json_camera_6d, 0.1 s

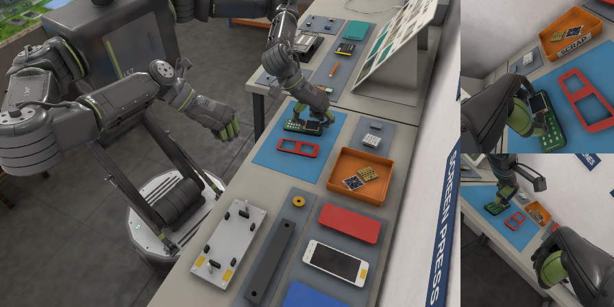R -6 -39 807, 26 69 68, 93 0 -36, 0, tips 21 44 81, 17 48 124, 6 44 75, -10 40 66, -23 39 60. L 233 -77 920, 10 68 72, -94 -18 30, 23, tips 17 -21 107, 17 -72 108, 6 -45 63, -10 -43 56, -22 -42 51. Base. Camera 655, -9 -68 -73
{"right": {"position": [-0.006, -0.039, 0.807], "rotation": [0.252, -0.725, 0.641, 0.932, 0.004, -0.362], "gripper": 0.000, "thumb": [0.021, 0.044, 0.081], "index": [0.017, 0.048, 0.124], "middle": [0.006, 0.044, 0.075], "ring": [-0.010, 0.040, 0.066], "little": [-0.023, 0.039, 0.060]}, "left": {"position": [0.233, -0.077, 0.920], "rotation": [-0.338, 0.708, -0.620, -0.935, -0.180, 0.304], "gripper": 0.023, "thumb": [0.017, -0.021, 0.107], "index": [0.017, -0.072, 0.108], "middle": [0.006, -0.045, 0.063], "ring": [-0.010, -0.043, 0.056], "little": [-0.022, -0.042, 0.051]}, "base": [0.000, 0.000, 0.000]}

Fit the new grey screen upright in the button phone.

{"right": {"position": [-0.006, -0.039, 0.807], "rotation": [0.252, -0.725, 0.641, 0.932, 0.004, -0.362], "gripper": 0.000, "thumb": [0.022, 0.044, 0.080], "index": [0.017, 0.048, 0.125], "middle": [0.006, 0.044, 0.075], "ring": [-0.010, 0.040, 0.066], "little": [-0.023, 0.039, 0.060]}, "left": {"position": [0.233, -0.076, 0.921], "rotation": [-0.339, 0.708, -0.620, -0.935, -0.182, 0.304], "gripper": 0.007, "thumb": [0.017, -0.027, 0.104], "index": [0.018, -0.065, 0.105], "middle": [0.006, -0.045, 0.062], "ring": [-0.010, -0.043, 0.055], "little": [-0.022, -0.042, 0.051]}, "base": [0.000, 0.000, 0.000]}
